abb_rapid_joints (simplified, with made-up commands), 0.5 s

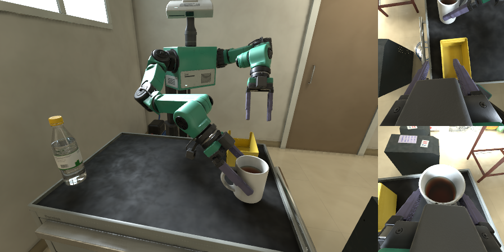R joints 50 37 -38 69 68 -51 -21, 696 -249 72, 66 39 -64, 51 -86 0, 77. L joints 104 21 -103 95 86 -55 32, 564 -59 162, 36 -35 -87, -71 -70 -1, 58. Torso joints 869. Camera 911 -578 383, -77 50 -40, 55 83 -1
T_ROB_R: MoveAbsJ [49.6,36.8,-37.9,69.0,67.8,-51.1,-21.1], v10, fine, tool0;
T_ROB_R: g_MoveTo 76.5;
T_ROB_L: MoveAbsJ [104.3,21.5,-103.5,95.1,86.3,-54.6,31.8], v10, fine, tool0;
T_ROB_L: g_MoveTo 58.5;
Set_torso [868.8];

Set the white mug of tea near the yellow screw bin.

T_ROB_R: MoveAbsJ [48.1,36.4,-39.0,68.6,70.1,-49.4,-24.5], v50, fine, tool0;
T_ROB_R: g_MoveTo 66.2;
T_ROB_L: MoveAbsJ [104.4,21.6,-103.5,95.4,86.2,-54.6,32.0], v10, fine, tool0;
